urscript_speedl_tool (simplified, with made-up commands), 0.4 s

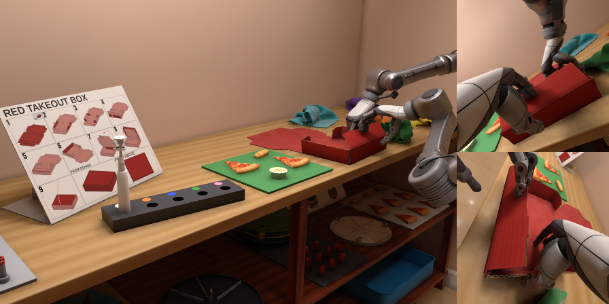R 504 454 1633, 18 98 8, -92 20 -33, 47, tips 12 8 133, 16 96 134, 6 47 80, -11 44 72. L 503 396 1489, -33 90 30, 66 44 -60, 60, tips 12 -12 134, 25 -86 135, 7 -89 135, -12 -91 131. Base. Camera 1360, 0 30 96, 100 0 0

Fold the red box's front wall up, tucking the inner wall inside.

right: speedl(in_tool([0.000, 0.000, 0.000, 0.00, 0.00, 0.00]), a=5)
right: rq_move(130)
right: set_thumb([0.000, -0.002, 0.003])
right: set_index([0.000, -0.002, 0.003])
right: set_middle([0.000, 0.000, 0.000])
right: set_ring([0.000, 0.000, 0.000])
left: speedl(in_tool([0.000, 0.001, 0.000, 0.00, 0.00, 0.00]), a=5)
left: rq_move(96)
left: set_thumb([0.000, 0.000, 0.000])
left: set_index([-0.001, -0.007, 0.000])
left: set_middle([0.000, 0.000, 0.000])
left: set_ring([0.000, 0.000, 0.000])
set_base([0.000, 0.000, 0.000])
